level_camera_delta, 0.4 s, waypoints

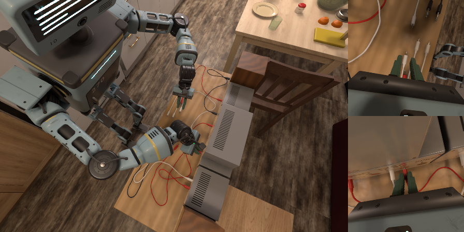R 103 798 192, 43 88 -21, -41 -1 -91, 10. L 22 806 458, -15 86 -48, -95 1 32, 22. Base. Camera 844, -2 90 44, 100 2 0

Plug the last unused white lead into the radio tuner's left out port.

R513499495499500498490 L501501500500500500500 B500500500
